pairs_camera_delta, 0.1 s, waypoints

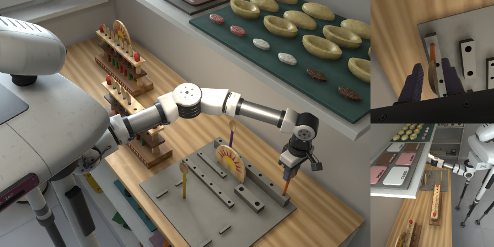R 353 171 1174, 0 73 69, -79 42 -45, 29. Base. Camera 1101, 0 -72 -69

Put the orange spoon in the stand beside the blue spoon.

position x=+0 y=+0 z=-1 grip=-29 | base forward=-1 left=+0 turn_left=+0.0
